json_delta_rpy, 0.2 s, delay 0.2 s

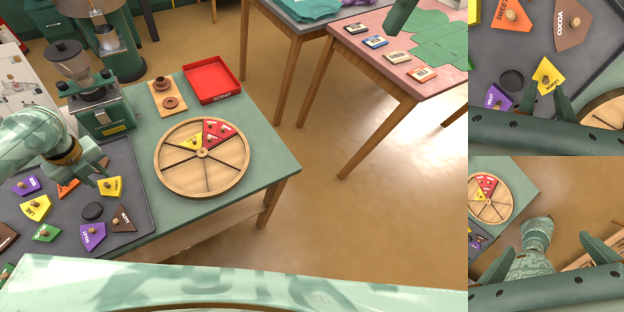R 361 -197 1285, 0 0 -100, 0 -100 0, 110. L 350 385 872, 1 -2 -100, 79 -61 2, 28. Base. Camera 122 5 1397, 53 4 -85, 8 -100 0

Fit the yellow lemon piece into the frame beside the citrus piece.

{"left": {"position": {"x": 0.4, "y": -0.7, "z": -3.3}}}
